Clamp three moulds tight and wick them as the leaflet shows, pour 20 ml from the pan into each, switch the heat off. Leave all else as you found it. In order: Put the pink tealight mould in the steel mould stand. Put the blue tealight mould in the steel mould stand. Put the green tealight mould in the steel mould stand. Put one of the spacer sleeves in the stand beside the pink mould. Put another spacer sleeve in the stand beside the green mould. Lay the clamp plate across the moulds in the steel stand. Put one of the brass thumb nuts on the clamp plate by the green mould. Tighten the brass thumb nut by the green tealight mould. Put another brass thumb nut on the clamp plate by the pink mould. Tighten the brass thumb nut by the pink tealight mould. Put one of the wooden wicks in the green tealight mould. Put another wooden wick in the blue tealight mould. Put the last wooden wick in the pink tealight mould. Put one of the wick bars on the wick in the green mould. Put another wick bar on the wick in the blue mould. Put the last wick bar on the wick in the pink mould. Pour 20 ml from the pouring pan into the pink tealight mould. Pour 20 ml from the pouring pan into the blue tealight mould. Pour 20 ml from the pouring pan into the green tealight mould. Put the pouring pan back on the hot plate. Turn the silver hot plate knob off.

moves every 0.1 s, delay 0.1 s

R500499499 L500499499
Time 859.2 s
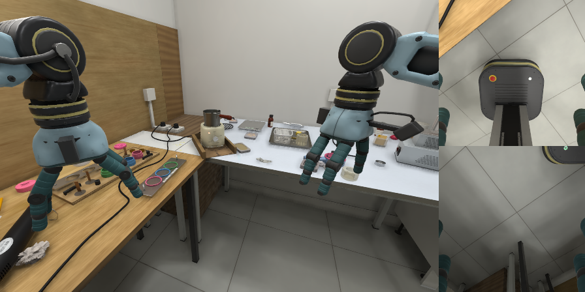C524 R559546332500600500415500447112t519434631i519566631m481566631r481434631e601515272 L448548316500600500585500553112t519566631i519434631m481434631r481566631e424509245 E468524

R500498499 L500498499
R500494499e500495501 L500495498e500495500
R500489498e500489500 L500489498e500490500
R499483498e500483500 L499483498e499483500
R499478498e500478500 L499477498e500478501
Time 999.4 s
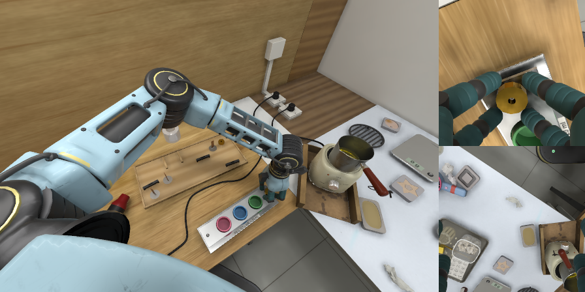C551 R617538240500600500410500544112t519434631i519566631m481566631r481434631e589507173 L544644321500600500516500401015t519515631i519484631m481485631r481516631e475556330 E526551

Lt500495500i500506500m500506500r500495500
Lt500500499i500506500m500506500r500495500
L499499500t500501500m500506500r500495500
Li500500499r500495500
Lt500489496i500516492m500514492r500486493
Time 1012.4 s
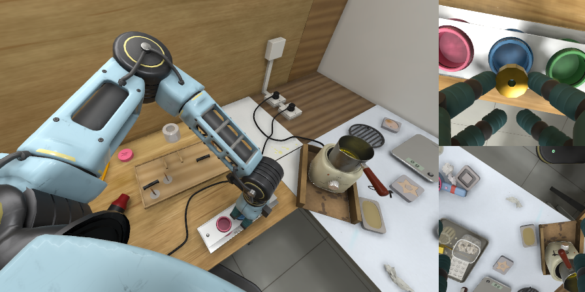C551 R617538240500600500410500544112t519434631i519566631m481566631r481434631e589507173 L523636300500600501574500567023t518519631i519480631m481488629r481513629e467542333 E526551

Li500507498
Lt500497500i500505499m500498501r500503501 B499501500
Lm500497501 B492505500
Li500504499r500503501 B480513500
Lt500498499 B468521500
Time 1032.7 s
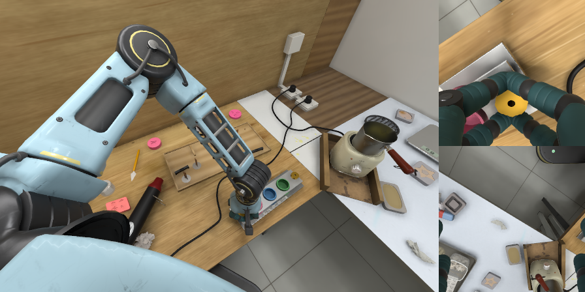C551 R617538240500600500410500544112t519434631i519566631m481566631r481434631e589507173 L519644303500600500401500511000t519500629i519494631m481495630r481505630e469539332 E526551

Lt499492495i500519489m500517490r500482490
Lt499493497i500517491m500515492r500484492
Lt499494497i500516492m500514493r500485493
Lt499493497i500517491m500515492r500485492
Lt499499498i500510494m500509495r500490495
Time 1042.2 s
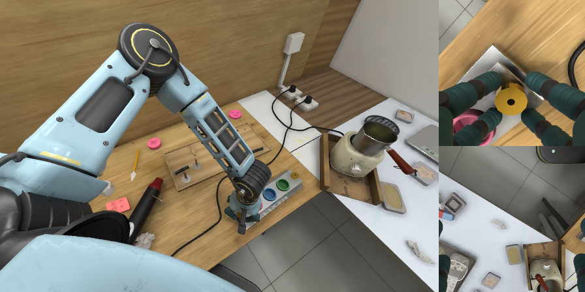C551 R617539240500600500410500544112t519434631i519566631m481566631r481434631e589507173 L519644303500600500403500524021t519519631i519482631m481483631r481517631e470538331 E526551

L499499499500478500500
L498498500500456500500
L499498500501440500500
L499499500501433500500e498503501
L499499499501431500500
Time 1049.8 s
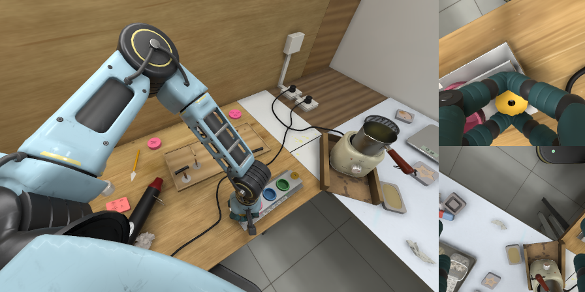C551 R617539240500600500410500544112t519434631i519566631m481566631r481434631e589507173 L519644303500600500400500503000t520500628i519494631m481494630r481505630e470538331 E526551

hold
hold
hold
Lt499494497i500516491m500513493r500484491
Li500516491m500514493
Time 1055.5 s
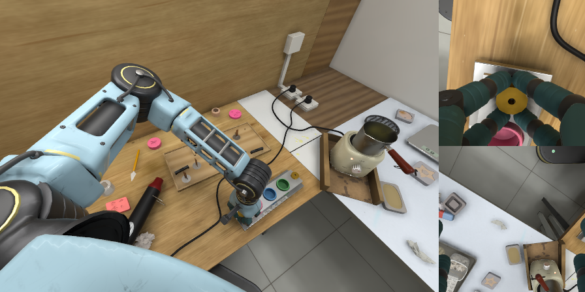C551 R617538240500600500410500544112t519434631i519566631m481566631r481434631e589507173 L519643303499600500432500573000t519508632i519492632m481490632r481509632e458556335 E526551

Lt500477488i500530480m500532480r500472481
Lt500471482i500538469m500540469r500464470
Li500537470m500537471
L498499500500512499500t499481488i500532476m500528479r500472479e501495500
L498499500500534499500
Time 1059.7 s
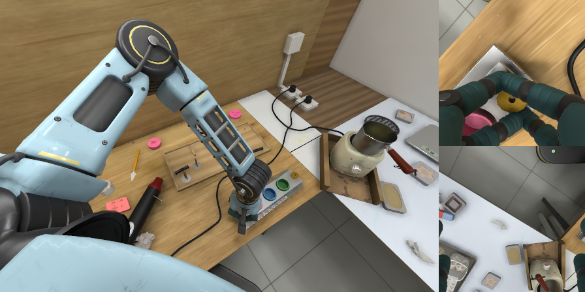C551 R617538240500600500410500544112t519434631i519566631m481566631r481434631e589507173 L519643303500600500403500524000t519499626i519490632m481503625r481512632e470537331 E526551

Lt500518506
Lt500515505m500481506
Lt500504501m500484505
L500500499500496500500t500500499m500493502
L499499499500477500500t500498499m500501500
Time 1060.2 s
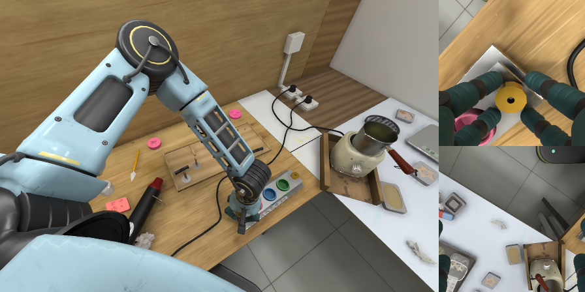C551 R617538240500600500410500544112t519434631i519566631m481566631r481434631e589507173 L519643303500600500403500524018t519518632i519484631m481481632r481516631e470537331 E526551

L499499500500455500500e500501500
L499499500500440500500
L499499500500433500500
L499500500501432500500
L498500500501431500500
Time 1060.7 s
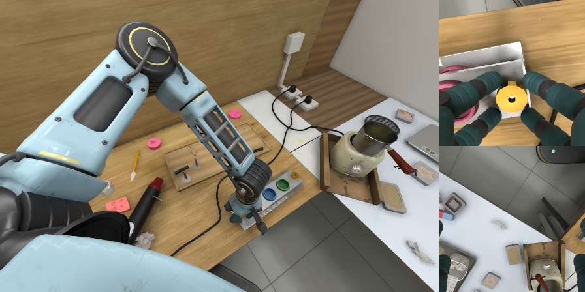C551 R617538240500600500410500544112t519434631i519566631m481566631r481434631e589507173 L519643303499600500416499445016t519517631i519484631m481483632r481516631e469538332 E526551

L498501499501431500500
L498501499500435500500e496505502
L499501499500454499500
hold
L499500500500491500500
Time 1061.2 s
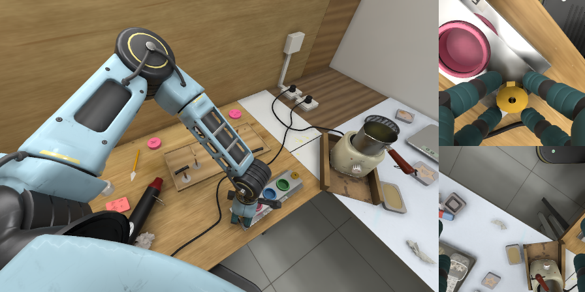C551 R617538240500600500410500544112t519434631i519566631m481566631r481434631e589507173 L519643303500600500479500402016t519517631i519484631m481483632r481516631e468540332 E526551

hold
hold
hold
Lt500496500i500505500m500506499r500495500
hold
Lt500495500i500505500m500506500r500495500
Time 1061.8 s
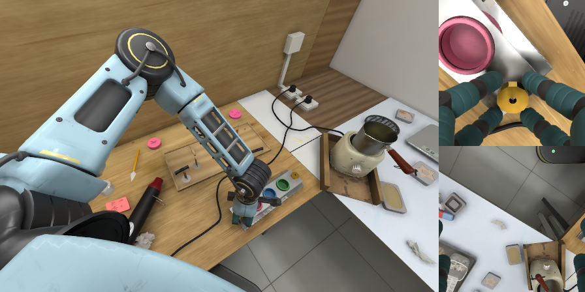C551 R617538240500600500410500544112t519434631i519566631m481566631r481434631e589507173 L519643303499600500483500401013t519515631i519486631m481485631r481514631e468540332 E526551

Lt500495500i500505500m500505500r500495500
Lt500495500i500505500m500505500r500495500
Lt500495500i500505500m500505500r500495500
Lt500495500i500500499m500505500r500495500
Lt500498499i500503499m500501499r500498499
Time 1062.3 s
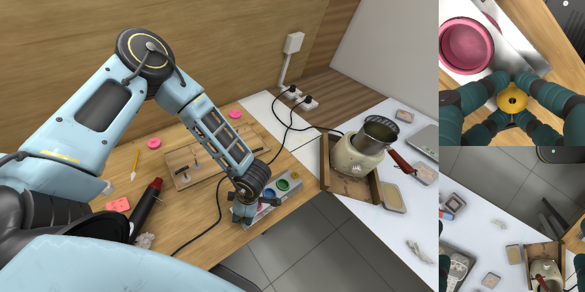C551 R617538240500600500410500544112t519434631i519566631m481566631r481434631e589507173 L519643303499600500483500401002t519509632i519491632m481492631r481508632e468540332 E526551

Lt500489494i500518491m500516491r500483491
Lt500480488i500532480m500529480r500470480
Lt499474483i500538470m500536471r500463470
Lt499478485i500536472r500464471
L498499499500513499500m500534473
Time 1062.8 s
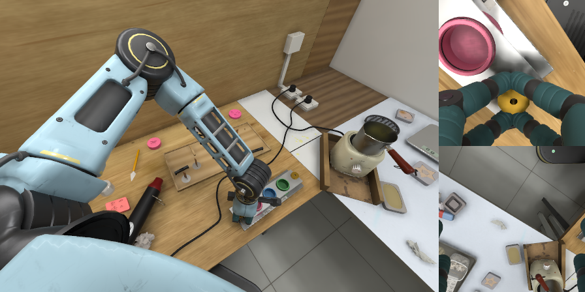C551 R617538240500600500410500544112t519434631i519566631m481566631r481434631e589507173 L519644303499600500483500401000t520504629i519494630m481496629r481506630e467540332 E526551

L498499499500534499500t499479486
L498499499500554500500
L498499498500565500500m500531475e506493497
L498499499500569500500
L498499499500570500500t498484489i500536471
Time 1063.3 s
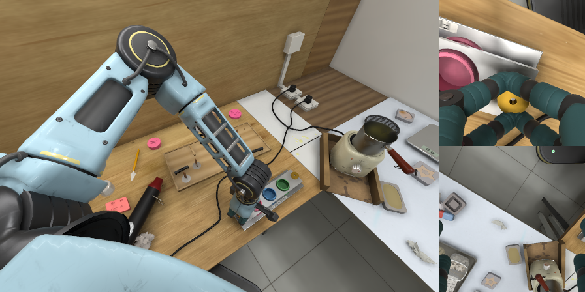C551 R617538240500600500410500544112t519434631i519566631m481566631r481434631e589507173 L519643303500600500430500429000t520499626i519493631m481499628r481506630e468539332 E526551

L497499498500570500500t498485490
L496500498500570500500i500538470m500527478
L496501499500558500500r500462470
L497501500500536501500i500537471
L498502500500517501500
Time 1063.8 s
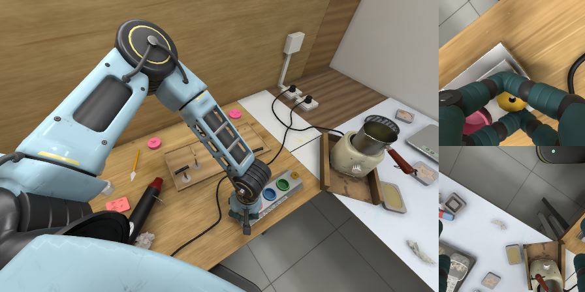C551 R617538240500600500410500544112t519434631i519566631m481566631r481434631e589507173 L520643303500600500401500515000t520498625i519493631m481503626r481509632e470537331 E526551

hold
Lr500460469
hold
Lt499486491m500525480
L498502500t499492495i500530479m500517488r500468478
Lt499505502i500509494m500498500r500487493
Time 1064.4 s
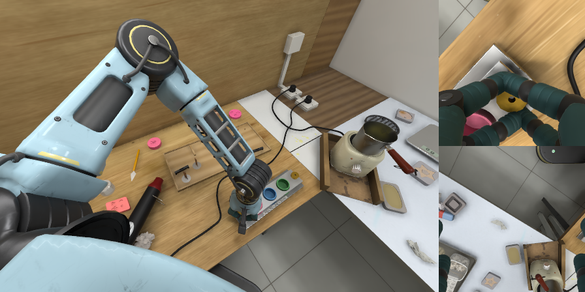C551 R617538240500600500410500544112t519434631i519566631m481566631r481434631e589507173 L519643303500600500403500524000t519499625i519493631m481503626r481510632e470537331 E526551

Lt499515505i500494499m500484505r500503498
Lt499516506i500493500m500483506r500504499
Lt499517506m500483506
Lt499514505i500495501m500481507
Lt500504501i500496501m500484505
Lt500499499i500498500m500493502
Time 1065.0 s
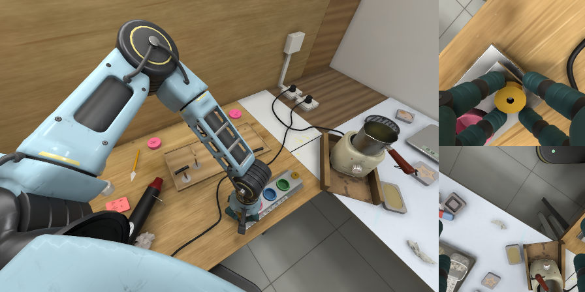C551 R617538240500600500410500544112t519434631i519566631m481566631r481434631e589507173 L519643303500600500403500524016t518518632i519486631m481485631r481514631e470537331 E526551

L499497499t500496499i500500499m500501500
L498494500i500501500m500504499e499494499
L495487503500497500500i500501500e492488500
L491480506500494500500e486484500
L482473513500487500500e467486504
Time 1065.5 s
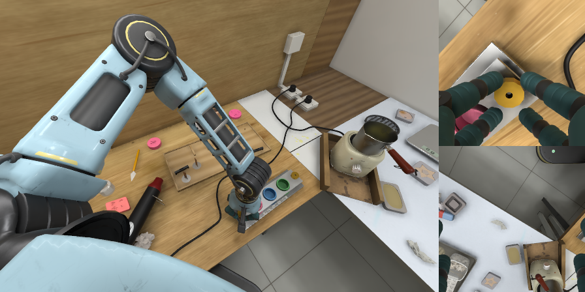C551 R617538240500600500410500544112t519434631i519566631m481566631r481434631e589507173 L519641304500600500402500522013t518514631i519485631m481484632r481514631e469535331 E526551

L473469520500480500500e447491507
L463471528499472500500e429503507
L455476533499467500500e418515503
L450484537500464500500e415524496
L448490537500462501500e420527488
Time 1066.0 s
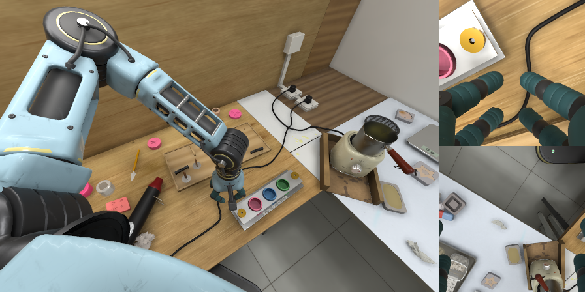C551 R617538240500600500410500544112t519434631i519566631m481566631r481434631e589507173 L504629316501600499402501482013t518514631i519485631m481485631r481514631e439536333 E526551

L447496536500462501500e426528480
L446501536501462501500e433528474
L445505535501462501500e441524470
L445510534501462502500
L449513531500464501500
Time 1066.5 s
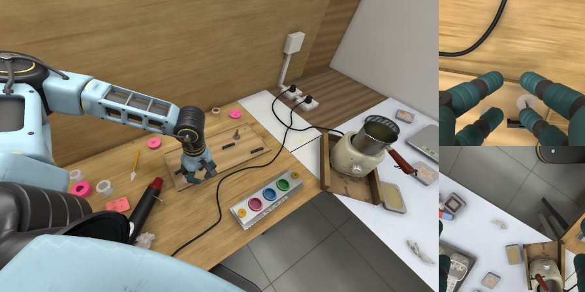C551 R617538240500600500410500544112t519434631i519566631m481566631r481434631e589507173 L484628330501600500423501436013t518514631i519485631m481485631r481514631e414545325 E526551

L454515527500468501500
L464512521500475501500
L475509514501483501500
L486505507501490501500
hold
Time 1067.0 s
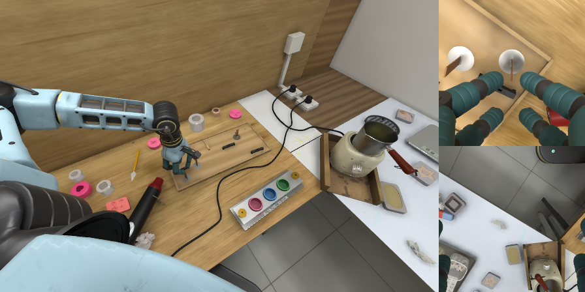C551 R617538240500600500410500544112t519434631i519566631m481566631r481434631e590507173 L467633340500600500454500411013t518514631i519485631m481485631r481514631e401550315 E526551

hold
L499500500
hold
hold
L499505499500502500500
L498511499500503500500
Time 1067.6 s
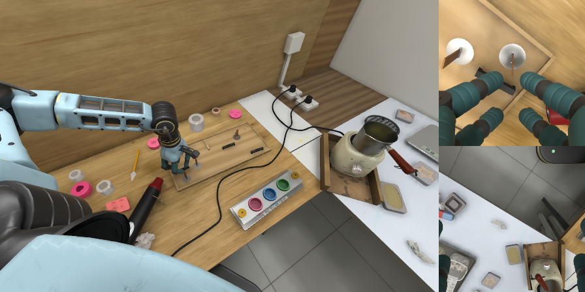C551 R617538240500600500410500544112t519434631i519566631m481566631r481434631e589507173 L467634341500600500455500411013t518514631i519485631m481485631r481514631e401550314 E526551

L498517500
L498520500500502500500
L499517499
L499512499
hold
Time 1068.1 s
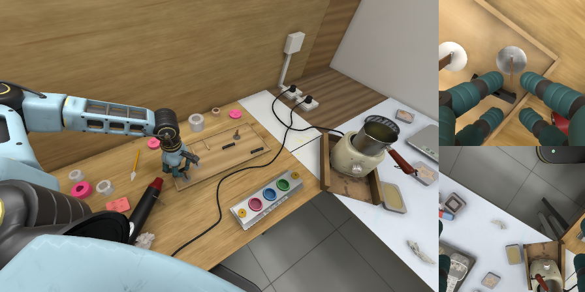C551 R617538240500600500410500544112t519434631i519566631m481566631r481434631e589507173 L466640341500600500452499412013t518514631i519485631m481485631r481514631e403551316 E526551

hold
hold
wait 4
L501500499
hold
hold
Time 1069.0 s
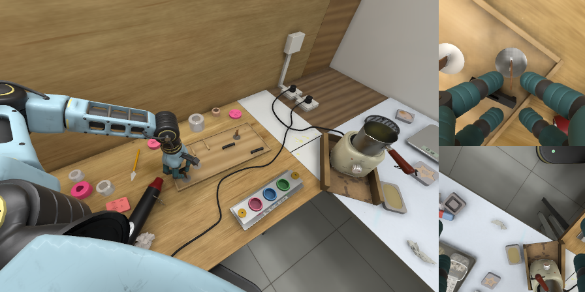C551 R617538240500600500410500544112t519434631i519566631m481566631r481434631e589507173 L466642341500600500452500412013t518514631i519485631m481485631r481514631e403551317 E526551

hold
hold
L499499500t500494500i500505500m500506500r500495500
L498499500
Lt500494500i500505500m500506500r500495500
Lt500494500i500505500m500506500r500495500
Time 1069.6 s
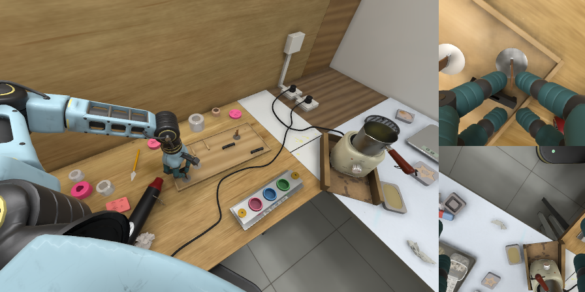C551 R617538240500600500410500544112t519434631i519566631m481566631r481434631e589507173 L466642341500600500452500412004t518509631i519489631m481489631r481511631e403551317 E526551

Li500505500m500506500r500495500
Li500505500r500495500
Lt500497498i500505498m500504498r500496498
Lt500493496i500509495m500509495r500492495
L500498499t500491495i500513493m500513493r500488493
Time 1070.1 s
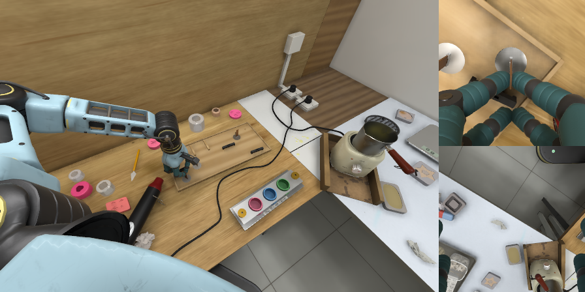C551 R617538240500600500410500544112t519434631i519566631m481566631r481434631e589507173 L466642341500600500452500412000t518506632i519492632m481494632r481507631e403551316 E526551

L500496499
L500488499t500491496i500513494r500488494
L501478499
L505467498500496500500
L512461497500490500500
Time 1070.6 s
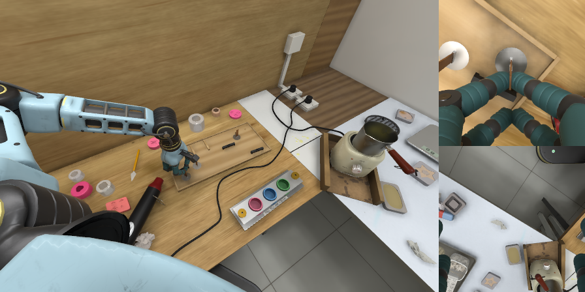C551 R617538240500600500410500544112t519434631i519566631m481566631r481434631e589507173 L466637341500600500452500412000t518505631i519492631m481495631r481506630e402551315 E526551

L522460495500482501500
L533464494500473501500
L542470492500467501500
L547477491500463500500
L549485491500461500500
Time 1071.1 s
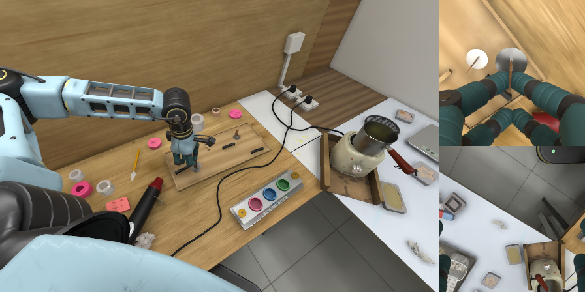C551 R617538240500600500410500544112t519434631i519566631m481566631r481434631e589507173 L479622339499600500484500401000t518505631i519492631m481495631r481506630e406547319 E526551

L549491491500460499500
L549495490500460499500
L549498490500460499500
L549500490501459499500e550496518
L550500491501459499500e551497515
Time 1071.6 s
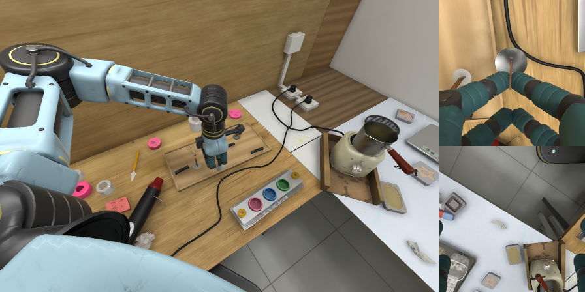C551 R617538240500600500410500544112t519434631i519566631m481566631r481434631e589507173 L500619335499600500542500409000t518505631i519492631m481495631r481506630e425544330 E526551

L549500491501460499500e550496511
L549500491501460499500
L549500491501460499500
L550500491500459499500
L550500491500460499500
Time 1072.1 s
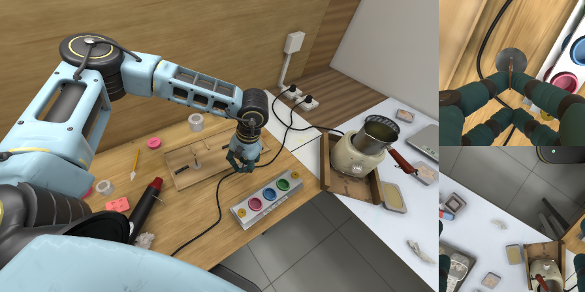C551 R617538240500600500410500544112t519434631i519566631m481566631r481434631e589507173 L521618331499600500586501449000t518505631i519492631m481495631r481506630e446542335 E526551

L549500491501460499500
L549502491501460499500
L549506491501459499500
L548512491501460499500
L548517492501460499500
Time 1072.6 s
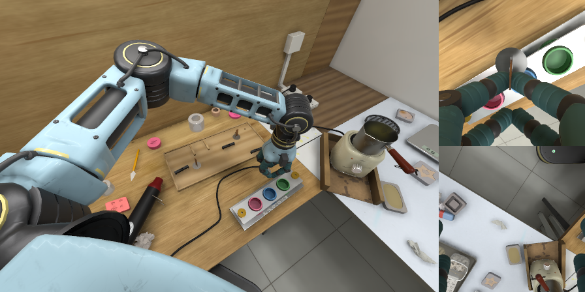C551 R617538240500600500410500544112t519434631i519566631m481566631r481434631e589507173 L543620327499600499600501507000t518505631i519492631m481495631r481506630e468544333 E526551

L544522493501464499500
L537524494501469499500
L527523496501477499500
L516518497501485499500
L507512499
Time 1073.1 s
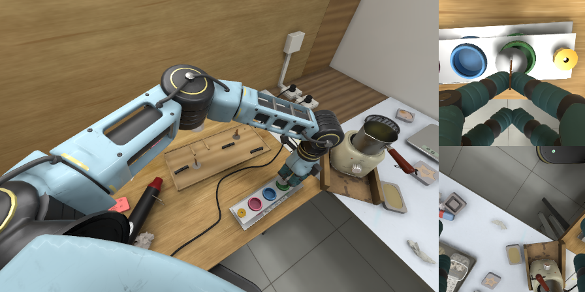C551 R617538240500600500410500544112t519434631i519566631m481566631r481434631e588507173 L560629324498600499586502551000t518505631i519492631m481495631r481506630e486552325 E526551

L501506501501497499500t500492497i500514493
L499502501
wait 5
L498500500
hold
hold
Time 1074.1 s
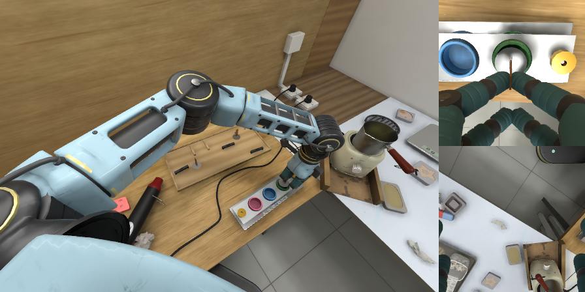C551 R617538240500600500410500544112t519434631i519566631m481566631r481434631e589507173 L561631324499600500584501554000t518505631i519492631m481495631r481506630e488554324 E526551

hold
L499501500500499499500
L500504500500498499500
L500507500
L500509499
L499512499
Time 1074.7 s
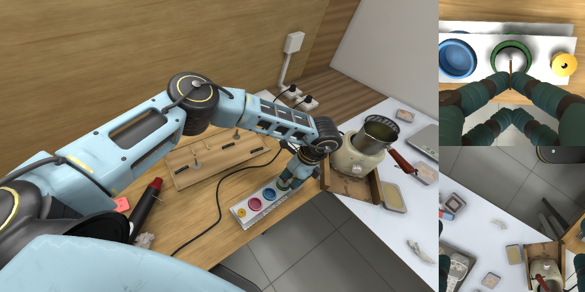C551 R617538240500600500410500544112t519434631i519566631m481566631r481434631e589507173 L561633324500600500583500556000t518505631i519492631m481495631r481506630e488555324 E526551

L499514499
L499514500
L499512500
hold
hold
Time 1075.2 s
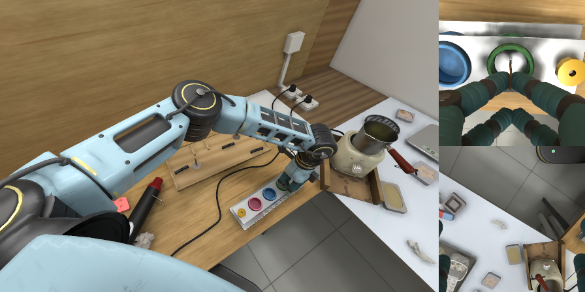C551 R617538240500600500410500544112t519434631i519566631m481566631r481434631e589507173 L561639324500600500583500556000t518505631i519492631m481495631r481506630e489558323 E526551

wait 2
Lt500496498i500507497m500506497r500494497
Lt500500501i500499500m500501500r500501500
Lt500502500i500498500m500498500r500502500
Lt500504500i500496500m500496500r500504500
Lt500509499i500493500m500492500r500506500
hold
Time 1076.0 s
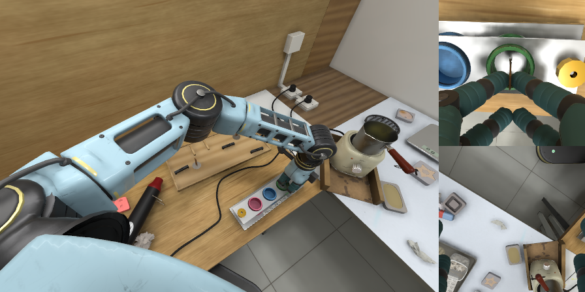C551 R617538240500600500410500544112t519434631i519566631m481566631r481434631e589507173 L561639324500600500583500556001t518507632i519490631m481493631r481509631e489558323 E526551

Li500497500
hold
Li500501500
L499496499m500499500r500501500
L495490501
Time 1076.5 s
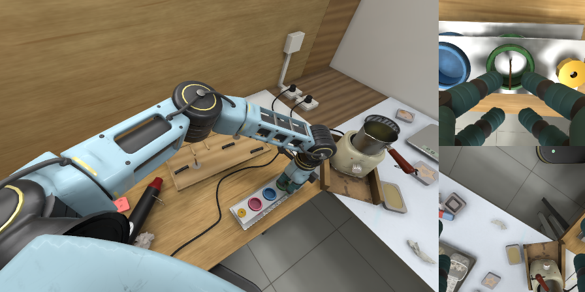C551 R617538240500600500410500544112t519434631i519566631m481566631r481434631e589507173 L561639324500600500583500556014t518515631i519485631m481486631r481514631e489558323 E526551

L489482503t500499500
L477474507500499500500
L462469511500498500500
L447469515
L435474519500498500500e440473522
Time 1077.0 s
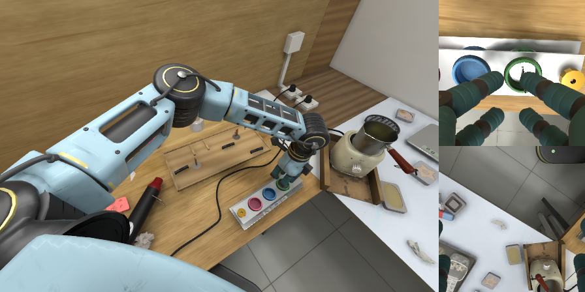C551 R617538240500600500410500544112t519434631i519566631m481566631r481434631e588507173 L553630327501600501582499557013t518514631i519485631m481485631r481515631e481552328 E526551

L427482522e431480518
L423490523499498501500e429486512
L420496523499498501500e427490505
L420499524499497501500e428495499
L420503523e427498492
